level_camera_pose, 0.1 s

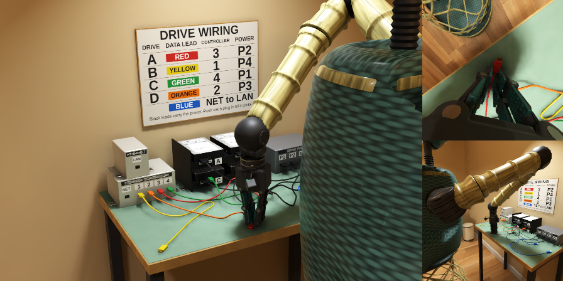R 97 597 1213, 3 100 6, -90 0 43, 13. Base. Camera 619, -1 30 95, 100 3 0
R524649553503600506410500543013 B500500500

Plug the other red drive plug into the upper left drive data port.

R524648553503600506410500543007
